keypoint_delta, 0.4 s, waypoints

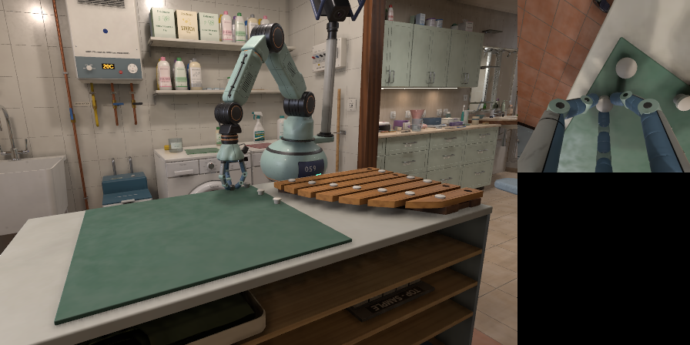R -105 267 1023, -1 100 -1, 45 0 -89, 21, tips 0 -17 146, 17 10 146, -16 10 146. Base. Camera 294, -1 21 98, 100 3 0

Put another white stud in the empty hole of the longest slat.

R501488500507500487493500514t500514492i482489490m519489489 B500500500
